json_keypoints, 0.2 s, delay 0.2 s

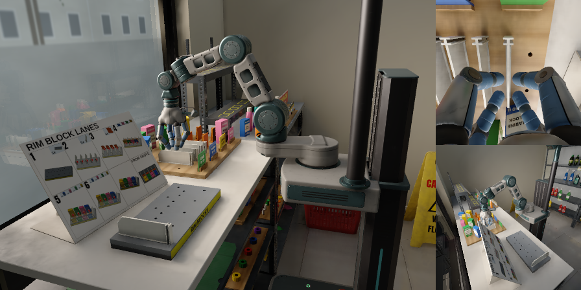R 618 21 970, 0 0 -100, 72 69 0, 26, tips 0 -22 158, 23 0 158, 0 23 157, -22 0 157. Base. Camera 5 1202 1395, 32 -89 -31, -94 -33 -4
{"arm": {"points": [617.9, 21.4, 1090.0, 601.1, 4.8, 970.1, 634.5, 37.1, 969.9], "thumb": [0.0, -22.4, 157.7], "index": [22.5, 0.0, 157.6], "middle": [0.0, 23.1, 157.0], "ring": [-22.5, 0.0, 157.3]}, "base": [0.0, 0.0, 0.000]}

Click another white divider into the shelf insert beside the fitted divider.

{"arm": {"points": [618.5, 21.6, 1059.0, 601.6, 5.0, 939.1, 635.0, 37.2, 938.9], "index": [22.4, 0.0, 157.6], "middle": [0.0, 23.0, 157.1], "ring": [-22.4, 0.0, 157.4]}, "base": [0.1, 0.0, 0.000]}
